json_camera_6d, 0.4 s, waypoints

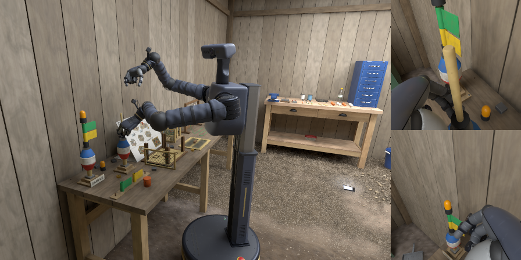R -344 -252 1267, 2 92 -39, -100 0 -5, 33, tips 15 14 124, 15 79 125, 7 44 74, -10 40 66, -21 39 60. L -432 25 1375, -42 74 53, 58 -23 78, 23, tips 15 -27 124, 24 -66 125, 7 -65 125, -10 -40 66, -21 -40 59. Base. Camera 1428, 2 -96 -29
{"right": {"position": [-0.344, -0.252, 1.267], "rotation": [0.051, -0.395, -0.917, -0.999, -0.004, -0.054], "gripper": 0.033, "thumb": [0.015, 0.014, 0.124], "index": [0.015, 0.079, 0.125], "middle": [0.007, 0.044, 0.074], "ring": [-0.010, 0.040, 0.066], "little": [-0.021, 0.039, 0.060]}, "left": {"position": [-0.432, 0.025, 1.375], "rotation": [-0.696, -0.635, 0.334, 0.581, -0.226, 0.782], "gripper": 0.023, "thumb": [0.015, -0.027, 0.124], "index": [0.024, -0.066, 0.125], "middle": [0.007, -0.065, 0.125], "ring": [-0.010, -0.040, 0.066], "little": [-0.021, -0.040, 0.059]}, "base": [0.000, 0.000, 0.000]}

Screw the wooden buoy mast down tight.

{"right": {"position": [-0.344, -0.252, 1.267], "rotation": [0.053, -0.390, -0.919, -0.998, -0.006, -0.055], "gripper": 0.033, "thumb": [0.014, 0.014, 0.124], "index": [0.015, 0.079, 0.125], "middle": [0.007, 0.044, 0.074], "ring": [-0.010, 0.040, 0.066], "little": [-0.021, 0.039, 0.060]}, "left": {"position": [-0.433, 0.026, 1.374], "rotation": [-0.577, -0.671, 0.465, 0.737, -0.182, 0.652], "gripper": 0.005, "thumb": [0.017, -0.050, 0.116], "index": [0.022, -0.056, 0.122], "middle": [0.006, -0.054, 0.121], "ring": [-0.010, -0.040, 0.064], "little": [-0.021, -0.040, 0.057]}, "base": [0.000, 0.000, -0.001]}
